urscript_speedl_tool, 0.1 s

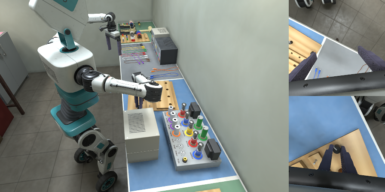R -51 885 936, 0 100 1, -84 0 55, 23. L -248 634 1326, 0 100 0, -69 0 72, 128. Base. Camera 916, -1 64 77, 100 1 0

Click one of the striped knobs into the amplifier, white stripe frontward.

speedl(in_tool([0.017, -0.059, -0.150, 0.00, 0.00, 0.17]), a=5) # right
rq_move(255) # right
speedl(in_tool([0.000, 0.000, 0.000, 0.00, 0.00, 0.00]), a=5) # left
rq_move(0) # left
set_base([0.000, 0.000, 0.00])
